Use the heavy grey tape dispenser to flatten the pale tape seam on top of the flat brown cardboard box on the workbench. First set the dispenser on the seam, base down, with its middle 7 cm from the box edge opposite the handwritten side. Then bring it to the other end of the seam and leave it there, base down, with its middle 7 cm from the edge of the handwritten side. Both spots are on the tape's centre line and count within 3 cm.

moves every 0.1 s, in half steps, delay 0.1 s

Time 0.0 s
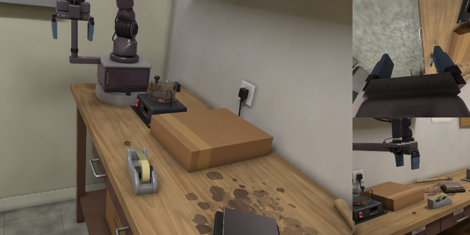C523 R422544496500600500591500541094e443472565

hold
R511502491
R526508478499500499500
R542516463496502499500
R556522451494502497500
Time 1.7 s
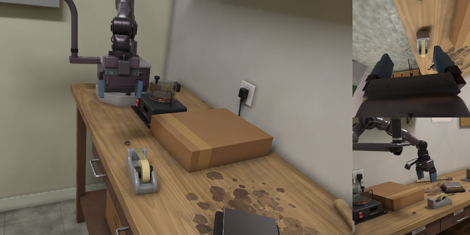C523 R468573457506598484594500535094e455493532

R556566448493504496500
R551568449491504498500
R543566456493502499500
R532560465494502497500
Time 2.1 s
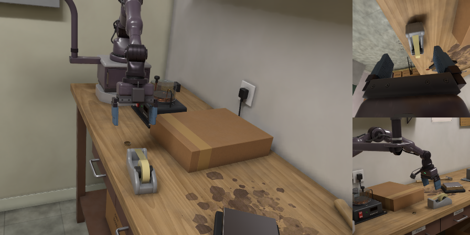C523 R482590444508597478595500532094e462509522

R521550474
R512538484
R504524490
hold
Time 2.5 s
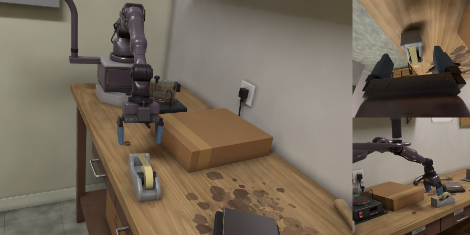C523 R486600439508597476595500531094e466522518

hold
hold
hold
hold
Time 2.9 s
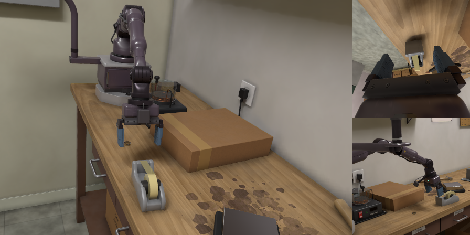C523 R486600439508597476595500531094e466523517

hold
R508508485487500496500
R514518470474500493500
R517524464468498490500
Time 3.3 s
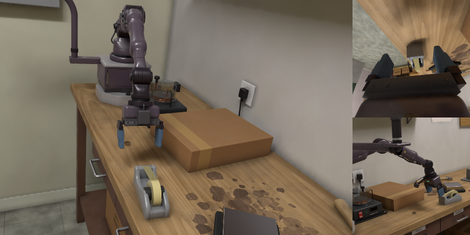C523 R487601436510595469595500531094e466523517

R517524464467498489500
R515524462467500489500
R514526464470500489500
R514526464471500490500
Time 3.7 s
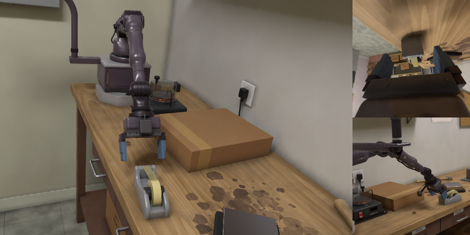C523 R490606429517585450595500532094e465527516

R513526468477500493500
R511526473487500496500
R509524476
R508520480
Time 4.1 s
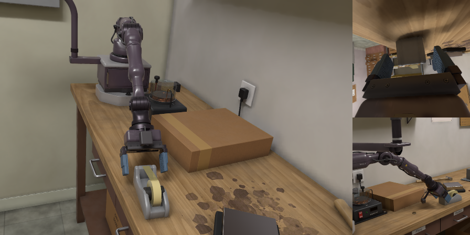C523 R493613421521574437595500532094e465537515

R505516486
R504510493
hold
hold
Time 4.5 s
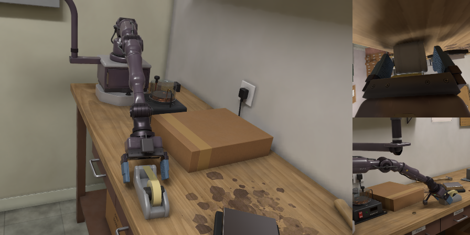C523 R494616419521575437595500532094e467547515

hold
R500500500499500499460
R500500500499500499460
R499500499500500500460
R500500500500500500460
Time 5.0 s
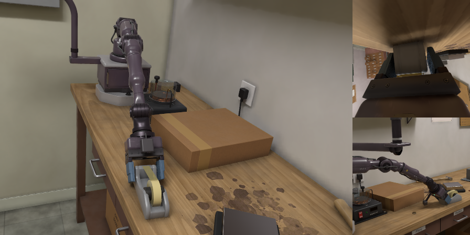C523 R494616419522574436595500532058e466547515

R500500500500500500490
R500500500501500501490
R500490503500500500490
R500474506500500500500
R501452514
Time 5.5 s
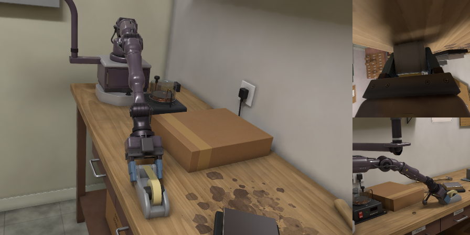C523 R494615420522575437595500532058e466546515

R503434527
R504432549499498499500
R509436565499494499500
R515446576497492500500
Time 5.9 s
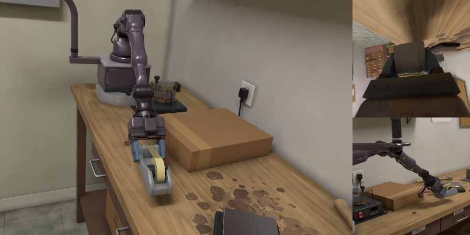C523 R495604426522575438594500533058e466526517

R522454583497490500500
R529460584499488499500
R535466583499490499500
R542472582499490499500
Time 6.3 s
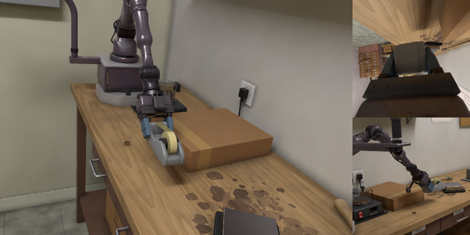C523 R499594444526575439592500540058e465507524

R548478581499488499500
R553484578499488499500
R557490574499490499500
R555498564497492500500
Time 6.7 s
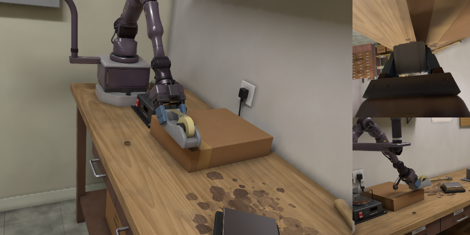C523 R510590464532575442588500548058e470496533

R548506549
R535512532497498497500
R521518519
R509514508
